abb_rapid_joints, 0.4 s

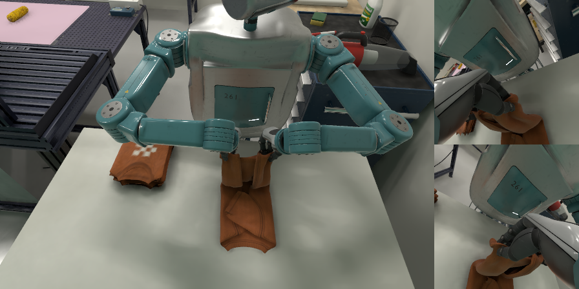R joints 90 23 -75 102 119 -94 -75, 357 -48 154, 0 0 -100, -92 38 0, 3, tips 15 33 125, 25 49 125, 4 53 126. L joints 85 29 -69 107 118 -98 -73, 354 82 154, -1 0 -100, 91 42 -1, 2, tips 12 -35 125, 17 -52 126, 3 -53 125. Torso joints 242. Base. Camera 820 -66 751, -64 -2 -77, -5 100 1
T_ROB_R: MoveAbsJ [89.7,23.0,-75.0,102.0,119.1,-94.5,-75.1], vmax, fine, tool0;
T_ROB_R: g_MoveTo 2.9;
T_ROB_R: Set_thumb [14.6,33.1,125.3];
T_ROB_R: Set_index [25.1,49.2,125.4];
T_ROB_R: Set_middle [3.5,52.8,126.1];
T_ROB_L: MoveAbsJ [84.9,29.0,-69.0,106.8,117.6,-97.7,-73.3], vmax, fine, tool0;
T_ROB_L: g_MoveTo 2.2;
T_ROB_L: Set_thumb [11.8,-35.3,125.1];
T_ROB_L: Set_index [16.7,-51.7,125.7];
T_ROB_L: Set_middle [3.4,-53.5,125.1];
Set_torso [241.9];
Set_base [0.0,0.0,0.0];

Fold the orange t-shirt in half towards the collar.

T_ROB_R: MoveAbsJ [88.6,21.1,-75.3,94.0,118.9,-97.1,-79.9], vmax, fine, tool0;
T_ROB_R: g_MoveTo 0.0;
T_ROB_R: Set_thumb [17.3,57.3,116.8];
T_ROB_R: Set_index [19.5,35.5,119.1];
T_ROB_R: Set_middle [4.4,44.1,121.6];
T_ROB_L: MoveAbsJ [84.3,27.3,-69.6,99.5,117.2,-100.1,-77.6], vmax, fine, tool0;
T_ROB_L: g_MoveTo 0.0;
T_ROB_L: Set_thumb [17.3,-59.4,116.4];
T_ROB_L: Set_index [19.3,-35.4,119.2];
T_ROB_L: Set_middle [4.4,-47.7,122.4];
Set_base [0.0,-0.1,0.0];
